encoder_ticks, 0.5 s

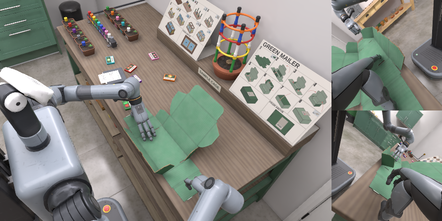R joints 15 56 -10 109 99 -86 -62, 477 -249 837, -1 10 -99, -4 99 10, 28, tips 17 15 109, 27 76 109, 6 44 75, -13 40 67. L joints 11 52 -19 122 77 -84 -47, 443 204 800, 1 14 -99, -1 99 14, 96, tips 16 23 118, 34 -144 95, 6 -160 91, -22 -146 95. Torso joints 589. Base. Camera 144 -531 1819, 35 56 -75, 86 -51 2
2213,2689,1932,3286,3177,1072,1339,28,17,15,109,27,76,109,6,44,75,-13,40,67,2176,2645,1829,3439,2922,1090,1515,96,16,23,118,34,-144,95,6,-160,91,-22,-146,95,589,0,0,2048

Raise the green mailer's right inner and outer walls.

2232,2655,1912,3252,3177,1084,1324,22,17,18,108,26,73,109,6,44,74,-13,40,68,2177,2642,1816,3428,2913,1091,1512,96,17,14,121,33,-142,98,6,-160,93,-22,-144,97,589,0,0,2048
